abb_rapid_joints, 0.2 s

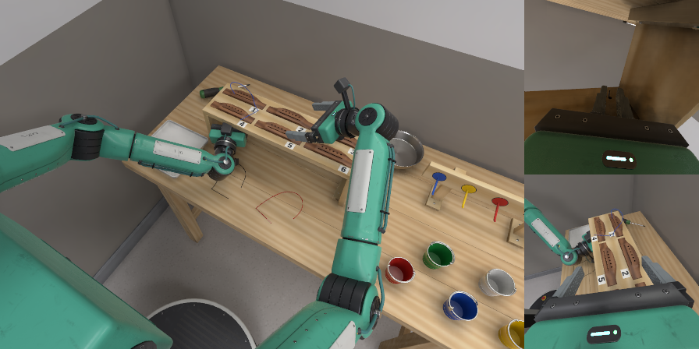R joints 43 15 -22 76 78 -80 121, 715 -67 250, 12 84 -52, 99 -13 2, 110. L joints 51 22 -94 70 -44 -83 -60, 750 192 123, 93 35 14, -35 94 0, 18. Torso joints 755. Camera 183 -281 871, 45 30 -84, 52 -86 -3
T_ROB_R: MoveAbsJ [42.8,14.6,-22.1,75.8,77.8,-80.5,120.8], vmax, fine, tool0;
T_ROB_R: g_MoveTo 110.0;
T_ROB_L: MoveAbsJ [51.1,22.1,-93.5,70.4,-43.9,-83.2,-60.4], vmax, fine, tool0;
T_ROB_L: g_MoveTo 18.0;
Set_torso [755.1];

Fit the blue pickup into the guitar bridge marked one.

T_ROB_L: MoveAbsJ [51.9,21.9,-93.2,68.7,-44.4,-82.0,-59.8], vmax, fine, tool0;
